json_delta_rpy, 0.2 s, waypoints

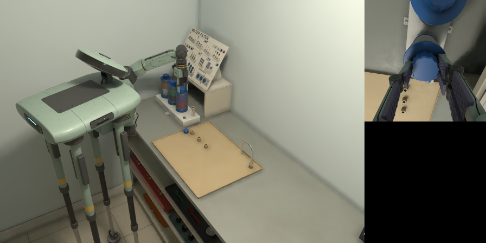R 710 37 208, 0 -2 -100, 100 -9 0, 43. Base. Camera -616 -1264 1243, 59 57 -57, 70 -71 0

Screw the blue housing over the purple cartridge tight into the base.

{"arm": {"position": {"x": -0.3, "y": 5.3, "z": 0.0}, "rotation": {"roll": 0.7, "pitch": 0.2, "yaw": -26.8}, "grip": 0.25}, "base": {"forward": 0.1, "left": 0.1, "turn_left": 0.0}}
